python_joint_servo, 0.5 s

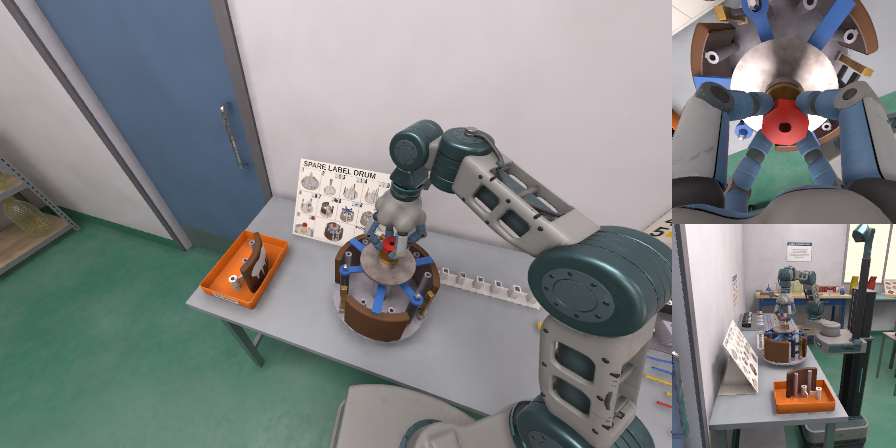R joints 59 -102 22 69 -19 89 -134, 428 162 277, 0 0 -100, -96 -29 0, 38, tips 0 -28 156, 29 0 157, 0 30 157, -28 0 157. Torso joints 585. Base. Camera 18 186 739, 68 20 -71, 28 -96 0
arm.servo_j([1.025, -1.788, 0.382, 1.200, -0.324, 1.559, -2.345])
arm.gripper.move(0.038)
arm.move_thumb(0.000, -0.028, 0.156)
arm.move_index(0.029, 0.000, 0.157)
arm.move_middle(0.000, 0.030, 0.157)
arm.move_ring(-0.028, 0.000, 0.157)
torso.move(0.585)
base.move(0.000, 0.000, 0.000)

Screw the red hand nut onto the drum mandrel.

arm.servo_j([1.143, -1.891, 0.465, 1.117, -0.334, 1.558, -2.350])
arm.gripper.move(0.024)
arm.move_thumb(0.000, -0.009, 0.147)
arm.move_index(-0.001, 0.000, 0.140)
arm.move_middle(0.000, -0.001, 0.140)
arm.move_ring(0.003, 0.000, 0.140)
